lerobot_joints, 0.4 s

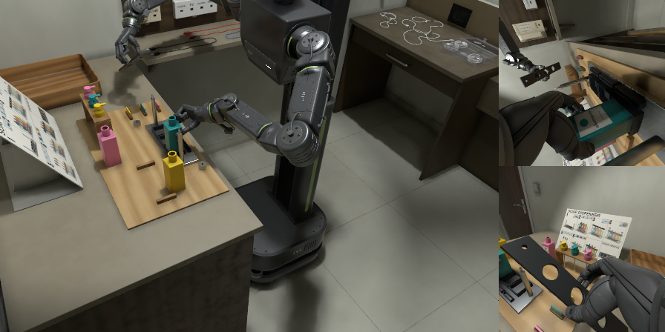R joints 67 89 -75 109 119 -42 6, 463 -320 990, -10 57 -82, 98 18 0, 37, tips 13 12 104, 20 61 105, 6 61 105, -9 36 47, -18 35 43. L joints 60 48 -96 132 -9 -47 6, 453 34 907, 87 0 -49, 0 100 0, 40, tips 7 -12 104, 20 -64 105, 6 -65 105, -9 -36 47, -18 -35 42. Torso joints 710. Base. Camera 818 1045 1698, -41 -63 -66, -86 51 4
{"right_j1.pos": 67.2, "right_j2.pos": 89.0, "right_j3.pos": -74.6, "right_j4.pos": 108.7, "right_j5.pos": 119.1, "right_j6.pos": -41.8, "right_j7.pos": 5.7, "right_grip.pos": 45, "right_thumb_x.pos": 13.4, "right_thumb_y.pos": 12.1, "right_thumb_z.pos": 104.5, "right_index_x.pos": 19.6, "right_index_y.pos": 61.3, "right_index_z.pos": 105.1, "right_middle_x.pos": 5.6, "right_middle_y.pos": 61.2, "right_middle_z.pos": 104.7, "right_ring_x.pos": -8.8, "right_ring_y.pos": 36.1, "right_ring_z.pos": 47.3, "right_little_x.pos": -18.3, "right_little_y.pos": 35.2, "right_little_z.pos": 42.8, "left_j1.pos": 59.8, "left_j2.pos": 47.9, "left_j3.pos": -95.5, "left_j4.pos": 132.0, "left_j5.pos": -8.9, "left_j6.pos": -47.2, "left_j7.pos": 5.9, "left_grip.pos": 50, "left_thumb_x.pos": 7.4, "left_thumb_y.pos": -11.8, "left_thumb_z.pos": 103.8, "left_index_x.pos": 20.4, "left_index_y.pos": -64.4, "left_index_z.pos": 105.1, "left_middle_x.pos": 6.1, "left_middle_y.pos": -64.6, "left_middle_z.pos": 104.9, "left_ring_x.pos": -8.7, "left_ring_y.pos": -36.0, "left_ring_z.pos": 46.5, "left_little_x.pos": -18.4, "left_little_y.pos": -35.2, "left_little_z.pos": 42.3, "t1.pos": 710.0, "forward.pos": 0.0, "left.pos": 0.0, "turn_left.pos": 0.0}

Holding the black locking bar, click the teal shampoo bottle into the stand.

{"right_j1.pos": 67.2, "right_j2.pos": 89.0, "right_j3.pos": -74.6, "right_j4.pos": 108.7, "right_j5.pos": 119.1, "right_j6.pos": -41.8, "right_j7.pos": 5.7, "right_grip.pos": 27, "right_thumb_x.pos": 14.9, "right_thumb_y.pos": 37.0, "right_thumb_z.pos": 98.5, "right_index_x.pos": 19.4, "right_index_y.pos": 51.3, "right_index_z.pos": 103.1, "right_middle_x.pos": 4.7, "right_middle_y.pos": 50.1, "right_middle_z.pos": 101.3, "right_ring_x.pos": -9.0, "right_ring_y.pos": 36.4, "right_ring_z.pos": 47.2, "right_little_x.pos": -18.0, "right_little_y.pos": 35.2, "right_little_z.pos": 42.8, "left_j1.pos": 59.7, "left_j2.pos": 48.0, "left_j3.pos": -95.4, "left_j4.pos": 131.7, "left_j5.pos": -9.1, "left_j6.pos": -46.7, "left_j7.pos": 6.1, "left_grip.pos": 54, "left_thumb_x.pos": 7.0, "left_thumb_y.pos": -9.0, "left_thumb_z.pos": 103.7, "left_index_x.pos": 20.5, "left_index_y.pos": -66.2, "left_index_z.pos": 105.2, "left_middle_x.pos": 6.1, "left_middle_y.pos": -66.4, "left_middle_z.pos": 105.0, "left_ring_x.pos": -8.8, "left_ring_y.pos": -36.2, "left_ring_z.pos": 46.2, "left_little_x.pos": -18.1, "left_little_y.pos": -35.2, "left_little_z.pos": 42.3, "t1.pos": 710.4, "forward.pos": -0.1, "left.pos": 0.2, "turn_left.pos": 0.0}
